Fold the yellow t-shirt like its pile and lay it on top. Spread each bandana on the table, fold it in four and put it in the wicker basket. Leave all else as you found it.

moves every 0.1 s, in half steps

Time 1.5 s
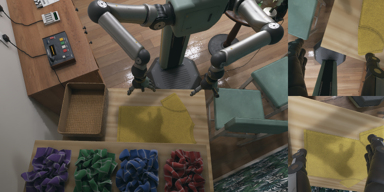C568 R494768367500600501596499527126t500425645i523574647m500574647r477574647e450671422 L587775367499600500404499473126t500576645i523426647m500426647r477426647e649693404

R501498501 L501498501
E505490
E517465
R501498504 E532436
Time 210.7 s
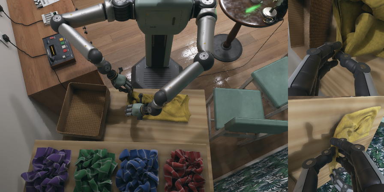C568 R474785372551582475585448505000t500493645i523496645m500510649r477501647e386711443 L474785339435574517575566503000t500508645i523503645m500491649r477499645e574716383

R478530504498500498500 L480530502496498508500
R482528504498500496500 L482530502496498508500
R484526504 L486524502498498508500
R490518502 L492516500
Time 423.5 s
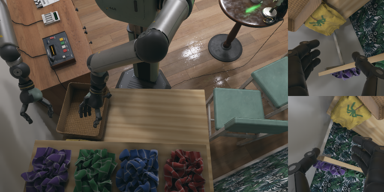C568 R374728316514572432579534552069t500455645i523542646m500542647r477542647e345645433 L433729313469572438564468430069t500544645i523457646m500458647r477457647e508624342

R513462502492466539500e504478494 L492460501484534465500
R515458501492464539500e502488499 L490458501483534464500
R515458501494464538500 L490458501483534464500
R515458499492464539500 L486456503485534463500
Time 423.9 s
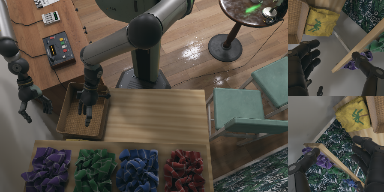C568 R376721316512572432553554566069t500455645i523542646m500542647r477542647e346640434 L431721313472572437536447423069t500544645i523457646m500458647r477457647e503615348

R515456499492466539500 L485456501486534465500e484474522
R515458499494468538500 L485456501484532467500e490484514
R516460499495470534500 L488458502485530469500e489484517
R512466498495474529500 L488464502488526472500
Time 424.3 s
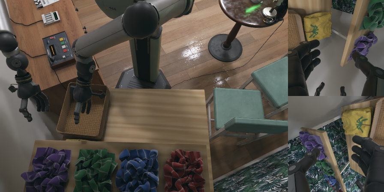C568 R379711315509571431513568572069t500455645i523542646m500542647r477542647e347634433 L427711313475571435497432427069t500544645i523457646m500458647r477457647e501610353

R510470499496478525500 L490470501490522476500
R509476501496482518500 L492476503492516484500
R507482502498488511500 L495482504494510489500e498500501
R504490501500494506500 L499490503498506494500
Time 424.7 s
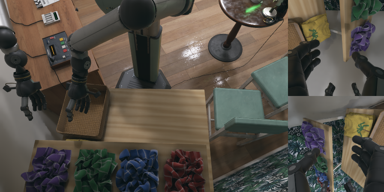C568 R380706315508571430493571571069t500455645i523542646m500542647r477542647e348632433 L425706314476571433478429433069t500544645i523457646m500458647r477457647e499607356

L504496499499502498500
hold
hold
B501500500
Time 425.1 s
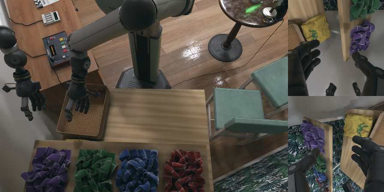C568 R381705314508571430492570571069t500455645i523542646m500542647r477542647e348631433 L425705313476571434476429433069t500544645i523457646m500458647r477457647e499607356

B507502496
B518505491
B528508486
R503504490500500500500 B531508485
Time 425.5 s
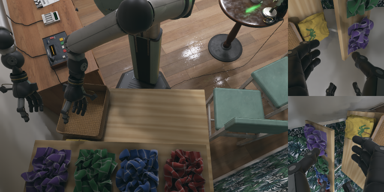C568 R377705311506571430494571571069t500455645i523542646m500542647r477542647e347631429 L421705309474570434475429434069t500544645i523457646m500458647r477457647e496607348

B525507488
B514504494
hold
hold
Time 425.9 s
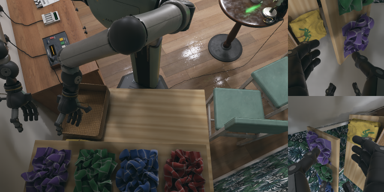C568 R372706304505571430495570571069t500455645i523542646m500542647r477542647e345632426 L416706300473571435473430434069t500544645i523457646m500458647r477457647e493607341

hold
hold
hold
hold
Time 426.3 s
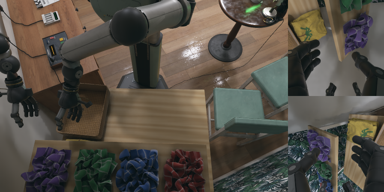C568 R373705306505571429495571571069t500455645i523542646m500542647r477542647e346631426 L417705303473571435473429435069t500544645i523457646m500458647r477457647e493607341

hold
hold
hold
R508502503 L506502504
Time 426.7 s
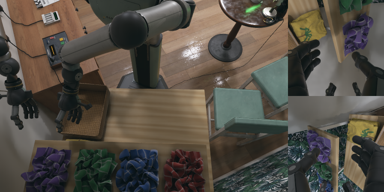C568 R373706305505571430495570571069t500455645i523542646m500542647r477542647e346631426 L417706302473571435473429434069t500544645i523457646m500458647r477457647e493607341

R511512496 L508512493500498500500
R513522488500498500500 L509520485
R514526486 L511526485500498500500
R518530486 L514528486500496500500e500532478
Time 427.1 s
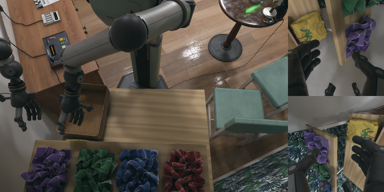C568 R375710304505571430495571571069t500455645i523542646m500542647r477542647e346633423 L418710300474571434474429434069t500544645i523457646m500458647r477457647e493610339

R521530487500498500500 L512528487500496500500e503542471
R521530487 L513528484500496500500
R520528485498498501500 L512526482498496501500
R519526482498496501500 L508524482498496501500
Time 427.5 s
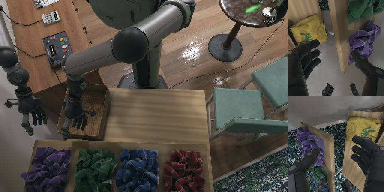C568 R378716301506571430494571571069t500455645i523542646m500542647r477542647e347636417 L420716296476571434476430433069t500544645i523457646m500458647r477457647e493617335

R516524481 L505522481500496500500e501534482
R514520481500498500500 L504520479500496500500e509542475
R513516480 L506516478
R514510477 L506512476500498500500
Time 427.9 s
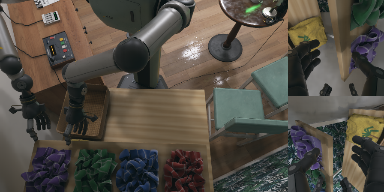C568 R382722295508571430493571570069t500455645i523542646m500542647r477542647e349638411 L421721291478571433478429433069t500544645i523457646m500458647r477457647e494623331

R514508475 L502510473
R511508474 L498508473
R510506470 L495506472
R508506471 L498506473e504524490
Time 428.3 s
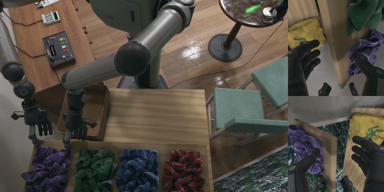C568 R384725289508571430493571570069t500455645i523542646m500542647r477542647e352640405 L420723284479571433478429433069t500544645i523457646m500458647r477457647e494626330

R507506474 L498506475e511530485
R505506481 L501506480e507528486
R506506487 L501506487
R503508492 L501508493
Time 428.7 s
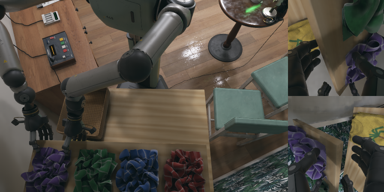C568 R384727284508571430493571570069t500455645i523542646m500542647r477542647e355641400 L419725279479571433478430433069t500544645i523457646m500458647r477457647e496631327

R502506495 L502508495
R503506497 L503508497
R503506497 L504510499
R501506497 L504510499t500498500
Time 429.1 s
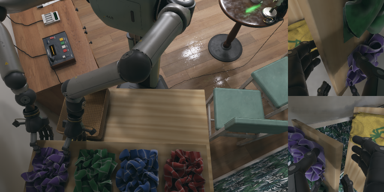C568 R384728283508570429493571570070t500455645i523542646m500542647r477542647e355642399 L419727278478570432478429433072t500547645i523457646m500458647r477457647e495632327

R502506499t500501500 L504510500
Lt500495500
hold
Rt500503500 Lt500493500
hold
Lt500492500
R501502504t500504500 L503502503t500491501
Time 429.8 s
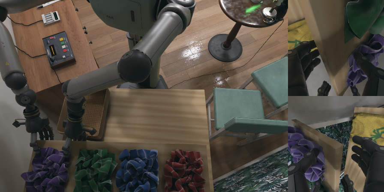C568 R384728283508570429493572570071t500454645i523542646m500542647r477542647e355643398 L419727278478570432479428434073t500548644i523457646m500458647r477457647e495633327

R502498510 L506498509
R502498516 L505496517t500490501
R503498523 L504498526
R504498526501498502500t500504500 L504500531t500492500
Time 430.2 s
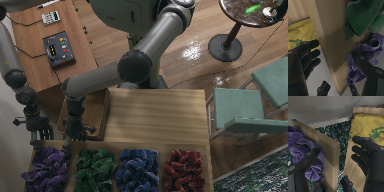C568 R384728285508570429493571570070t500454645i523542646m500542647r477542647e354642401 L419726281478570432478429433069t500544645i523457646m500458647r477457647e495631327

R504500526e497492508 L505502533
R503500525t500504501 L505502533
R505500522 L504502531
R503500523 L504504531
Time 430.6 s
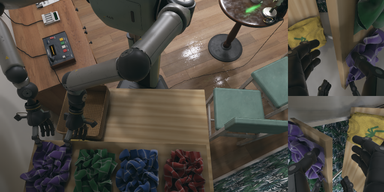C568 R385728290508570429492571570070t500455645i523542646m500542647r477542647e352641404 L419726287478570432478429433068t500543645i523457646m500458647r477457647e494631328

R503502525t500504500 L502504532t500495499
R503502525 L503502533
R503502523 L504502531
R503502518 L503502525
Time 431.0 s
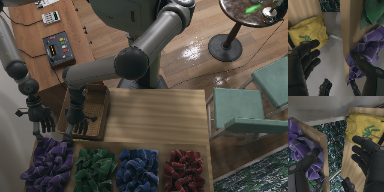C568 R385728295508570429492571570070t500455645i523542646m500542647r477542647e350641408 L419726293478570432478429433068t500543645i523457646m500458647r477457647e493631329

R503502514e495510509 L503502518t500496500
Rt500505499e497512503 Le493498505
Lt500497500
R503500501 L503502503
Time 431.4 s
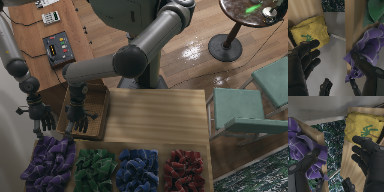C568 R385728297508570429492571570068t500456645i523542646m500542647r477542647e349642410 L419726295479570432478429433067t500543645i523457646m500458647r477457647e492630330

Lt500498500
Rt500502500
Lt500498500
Rt500501500 Lt500499500
Rt500500501
hold
Rt500502501i500499500m500499500r500499500 Lt500497500i500501500m500501500r500501500
Rt500505500i500496500m500496500r500496500 L503500501t500495500i500504500m500504500r500504500
R502496495i500495500m500495500r500495500 L502498499i500505500m500505500r500505500
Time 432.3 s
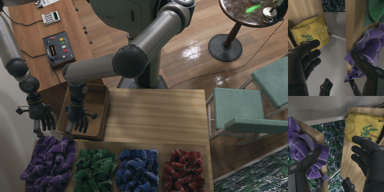C568 R385728297508570429492571570064t500459645i523541646m500541647r477541647e349642410 L419726295479570432478429433066t500543645i523459646m500459647r477459647e492630330

R504496494t500505500i500495500m500495500r500495500 L501496497i500505500m500505500r500505500
R504496494t500505500i500495500m500495500r500495500 L501496497t500495500i500505500m500505500r500505500
R504494494t500505500i500495500m500495500r500495500 L501496497t500495500i500505500m500505500r500505500
R504494494t500505500i500495500m500495500r500495500 L500496496t500495500i500505500m500505500r500505500
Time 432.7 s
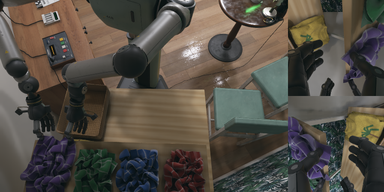C568 R385727296508570429492571570054t500463645i523535646m500535647r477535647e349642409 L419725294479571432478429433056t500539645i523465646m500465647r477465647e492629330

R504494494t500505500i500495500m500495500r500495500 L500496496t500495500i500505500m500505500r500505500
R504494494t500505500i500495500m500495500r500495500 L503494497t500495500i500505500m500505500r500505500
R504494494t500505500i500495500m500495500r500495500 L503494497t500495500i500505500m500505500r500505500
R503494497t500505500i500495500m500495500r500495500 L501494497t500495500i500505500m500505500r500505500
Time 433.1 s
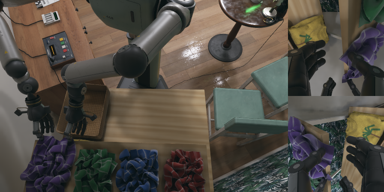C568 R385726295508570429492571570043t500469645i523530647m500530647r477530647e350641409 L419724293479571433478429433047t500535645i523470646m500470647r477470647e493629330

R503496497t500504500i500495500m500494500r500495500 L502494499t500495500i500505500m500505500r500505500
R504496499t500504500i500495500m500494500r500495500 L502494499t500495500i500505500m500505500r500505500
R504494499t500504500i500495500m500494500r500495500 L502494499t500495500i500505500m500505500r500505500
R504494499t500504500i500495500m500494500r500495500 L501494497t500495500i500504500m500505500r500505500
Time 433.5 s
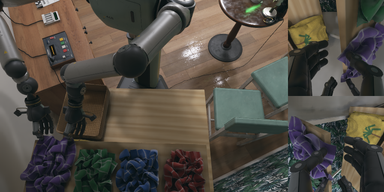C568 R385725294508570429492571570033t500473645i523524647m500523647r477524647e350641408 L418723293479571433478429433036t500530645i523476646m500476647r477476647e493629330

R504494499t500504500i500495500m500494500r500495500 L502492499t500495500i500504500m500505500r500505500
R504494499t500504500i500495500m500494500r500495500 L502492499t500495500i500504500m500505500r500505500
R504492499t500504500i500495500m500494500r500495500 L502494499t500495500i500504500m500505500r500505500
R504492499t500504500i500495500m500494500r500495500 L502494499t500495500i500504500m500505500r500505500
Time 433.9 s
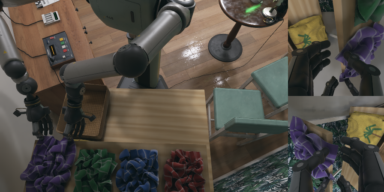C568 R385724294508571430492571570023t500476644i523519647m500517647r477519647e350640408 L418722292479571433478429433027t500525645i523479646m500481647r477481647e493628330

R504492499t500504500i500495500m500494500r500495500 L502494499t500495500i500504500m500505500r500505500
R504494499t500504501i500495500m500494500r500494500 L502494499t500495500i500504500m500505500r500505500
R504494499t500504501i500495500m500494500r500494500 L502492499t500495500i500504500m500505500r500505500
R504492499t500504500i500495500m500494500r500494500 L502492499t500495500i500504500m500505500r500505500
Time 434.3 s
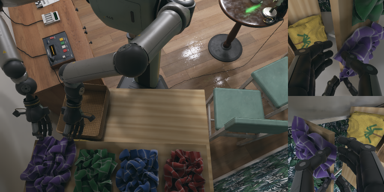C568 R385723293508571430492571570011t500481645i523513647m500510647r477512647e351640408 L418721292479571433478429433015t500520645i523484646m500487647r477487647e493627330

R504492499t500505500i500495500m500494500r500494500 L502494499t500495500i500504500m500505500r500505500
R504494499t500506500i500495500m500494500r500494500 L502494499t500495500i500504500m500505500r500505500
Ri500495500m500494500r500494500 Lt500495500i500504500m500505500r500505500
R504496500t500505500i500495500m500494500r500494500 L503496501t500495500i500504500m500506500r500505500
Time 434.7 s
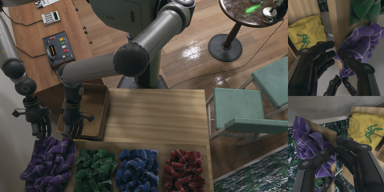C568 R385722292508571430492571570000t500486645i523507647m500504647r477506647e351639407 L418720291479571433478429433004t500514645i523489646m500492647r477492647e493627330

R503496501t500506500i500495500r500494500 Lt500495500i500505500m500506500r500505500
R503496501t500506500i500495500m500497499 Lt500495500m500506500r500506500
Rt500506500i500495500 Lt500495500i500505500m500505500r500506500
Rt500507499r500498499 Lt500494500i500505500m500505499
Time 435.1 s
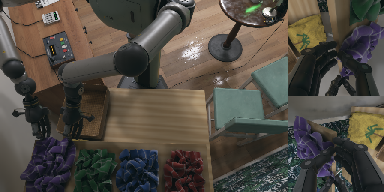C568 R385722292508570430492571570000t500490646i523502647m500504648r477501647e351639407 L418720291479571433478429433000t500511646i523494647m500495648r477498647e493627330

Rt500508499 Lt500493499i500505500
Rt500508499 Lt500497499i500505500
Rt500505497i500498499m500494497r500498499 Lt500495498i500501500
Rt500509495i500496498m500491496r500496498 Lt500491496i500502499m500508496r500503498
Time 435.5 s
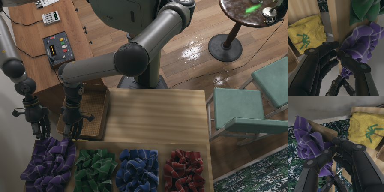C568 R385722292508570429492571570000t500492646i523500646m500505649r477499646e351639407 L418720292479571433478429433000t500510646i523498647m500495649r477500647e493627330

Rt500513493i500494497m500489495r500495498 Lt500487494i500503498m500510495r500505497
Lt500486493m500511495r500505497
R504498500 L504498500t500487494i500503498
R504498499m500488495
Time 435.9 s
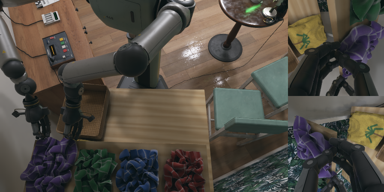C568 R385722292508571430492571570000t500495645i523495644m500507649r477495644e351639407 L418720291479571433478429433000t500504644i523500645m500494649r477505644e493627330

R504498499 Lt500495498i500500499m500509496r500499501
Lt500497499i500499501m500509497r500498502
Lr500498501
Lm500510496
R504498505t500509495i500501500m500489495r500501500 L504500505t500497499i500498500m500509496r500498500
R504498516t500499498i500511502m500499497r500511502 L504500516t500506500i500491501m500499497r500489502
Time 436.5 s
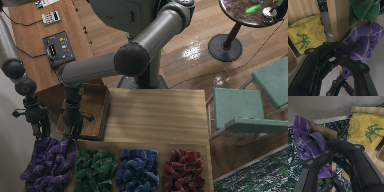C568 R386722292508571430492571570000t500495645i523495644m500507649r477495644e351639407 L418720291479571433478429433000t500505644i523499646m500493650r477503645e493627330

R504498520497502499500t500484500i500524503m500512498r500520502 L503498523499498503500t500518501i500483501m500486498r500477502
R504498516494504496500t500479500i500528502m500520499r500531502 L503496518497494508500t500519500i500481501m500480498r500473501
R503500507489506494500t500477501i500521501m500516499 L504498509494492511500t500521501i500479501r500480500
R503502501487506494500i500516500m500514499r500518500 L503502503492492512500t500514500i500485500m500487499r500485500
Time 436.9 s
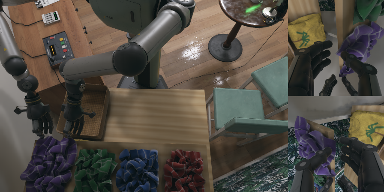C568 R386722295508568427495573568019t500482645i523517646m500519647r477516646e349641411 L418720295478569431483428433021t500519645i523483646m500480647r477482647e492628331

R501502502487508494500r500508500 L504504499493490514500
R501502502486508493500m500505500 L502504499493490514500
R501504502484506493500 L503504501493490514500
R499504503484506493500 L503504501493490514500
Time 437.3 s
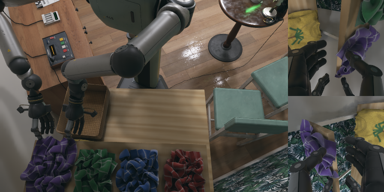C568 R385723295506560420502580560041t500470645i523528646m500528646r477528646e347646414 L418721294477563426495423437041t500530645i523472646m500471647r477472647e490631331

R498506501486508493500 L502506499493490514500
R497506499486508493500 L501508497493490514500
R497506499487508494500 L500508496492490512500
R497504499490506496500 L500506496493492509500
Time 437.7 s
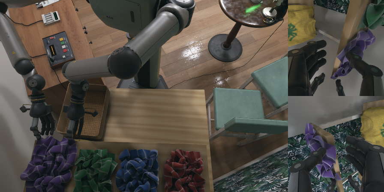C568 R384725294505551414510585551042t500469645i523529646m500529647r477528646e346651416 L417723293477556421508420441041t500530645i523471646m500471647r477471647e487635332

R498504501492504497500 L502504499495494509500
hold
hold
hold
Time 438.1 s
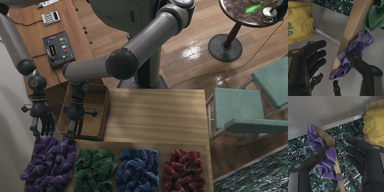C568 R383726294503547412513587547042t500469645i523529646m500529647r477528646e346653417 L417724293477553418514418444041t500530645i523471646m500471647r477471647e486637333

hold
R502498495t500503500i500498500m500498500r500498500 L504498494t500497500i500502500m500502500r500503500
R501496487t500506500i500496500m500495500r500495500e506496483 L505496485t500495500i500505500m500505500r500505500
R503492481e509494479 L505492481t500495500r500505500
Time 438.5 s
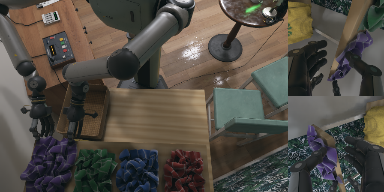C568 R383726293503547412513587547038t500471645i523527646m500527647r477527646e346653415 L417723291477553418514418444038t500529645i523473646m500473646r477473647e486636332

R503488481t500506500i500496500m500495500r500495500e507496480 L504488483t500495500i500505500m500505500r500505500
R504486488t500506500i500496500m500495500r500495500e506496487 L502486488t500495500i500505500m500505500r500505500
R504484494t500506500i500496500m500495500r500495500e503498492 L502486495t500495500i500505500m500505500r500505500
R503486501t500506500i500496500m500495500r500495500e501498497 L503486501t500495500i500505500m500505500r500505500
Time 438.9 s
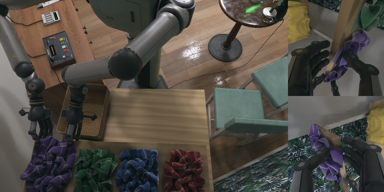C568 R383723289503547412513587547024t500478645i523522646m500521647r477520646e347652413 L417721288477553418514418444025t500522645i523479646m500479646r477480647e488635331

R502488506t500506500i500496500m500495500r500495500e501494497 L502488506t500495500i500505500m500505500r500505500
R504488505t500506500i500496500m500495500r500495500 L502488506t500495500i500505500m500505500r500505500
R506492504t500506500i500496500m500495500r500495500 L502492506t500495500i500505500m500505500r500505500
Rt500506500i500496500m500495500r500495500 Lt500495500i500505500m500505500r500505500
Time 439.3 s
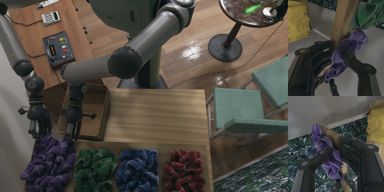C568 R383721290503547412513587547014t500484645i523518646m500516647r477515646e347650414 L417719289477553418514418444016t500518645i523484646m500484647r477484647e488633331

R503498503t500506500i500496500m500495500r500495500 L502498506t500495500i500505500m500505500r500505500
R502500506t500506500i500496500m500495500r500495500 L502500506t500495500i500505500m500505500r500506500
R502502506t500506500i500496500m500495500r500495500 L502502506t500495500i500499500m500505500r500506500
R503502503t500506500i500496500m500495500r500495500 L502502506t500495500m500505500r500506500
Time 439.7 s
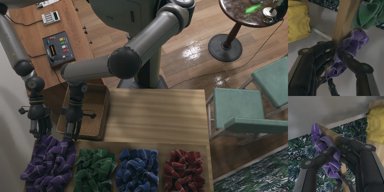C568 R383722291503547412513587547001t500491645i523513646m500510647r477509647e347650414 L417720290477553418514418444004t500512645i523488647m500490647r477491647e488634332

R503502503t500506500i500496500m500495500r500495500 Lt500495500m500505500r500506500
Rt500506500i500496501m500494500r500495500 Lt500495500m500505500r500506500
Rt500506499i500496500m500493499r500495500 Lt500495500m500505500r500506500
Rt500503499i500495500m500496499r500495500 Lt500494499m500506499
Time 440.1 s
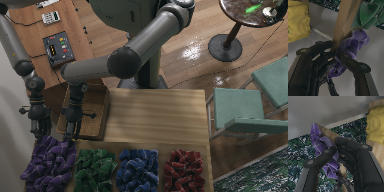C568 R384722291503547412513587547000t500492647i523509647m500510649r477504647e347651414 L417720290477553418514418444000t500509646i523486647m500492648r477498647e487634332

Ri500494500m500496498r500495500 Lt500493499m500508499
Ri500495500 Lt500496498i500501500m500505498r500502499
Rt500503498i500495500 Lt500491496i500504499m500508497r500504498
Rt500506498i500499500m500495498 Lt500487494i500507498m500510495r500506497
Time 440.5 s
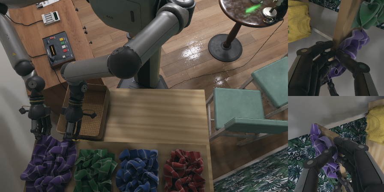C568 R384722291503547412513587547000t500492647i523503647m500510648r477503648e346651415 L417720290477553418514418444000t500508646i523488646m500492649r477501646e487634332

Rt500509496i500499499m500493497r500495498 Lt500486493m500511495
Rt500513494i500497498m500491497r500493497
Rt500515493i500496498m500489496r500492496
Lt500490495
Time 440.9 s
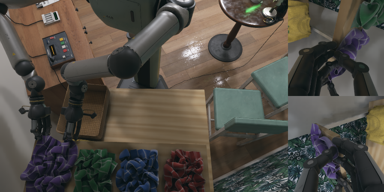C568 R384722291503547412512587547000t500493646i523501645m500510648r477499646e346651415 L417720290477553418514418444000t500504644i523492645m500491649r477505644e487634332

Ri500498499
hold
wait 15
R503492503 L503492503
R504486505 L505484507
